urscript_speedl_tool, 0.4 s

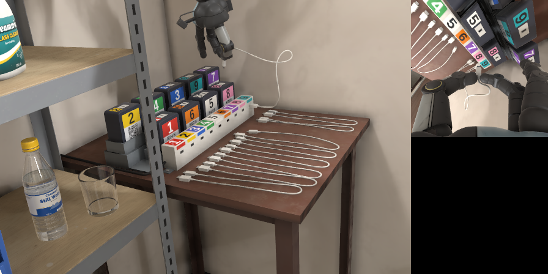R 28 265 1280, 19 97 16, -34 -9 93, 4, tips 0 -16 159, 30 94 176, 0 11 161, -30 94 177. Base. Camera 484, -3 37 93, 100 9 0

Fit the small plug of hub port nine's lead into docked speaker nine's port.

speedl(in_tool([0.066, 0.071, -0.023, -0.11, -0.09, -0.67]), a=5)
rq_move(255)
set_thumb([0.000, 0.000, 0.000])
set_index([0.000, 0.000, 0.000])
set_middle([0.000, 0.000, 0.000])
set_ring([0.000, 0.000, 0.000])
set_base([0.000, 0.000, 0.000])
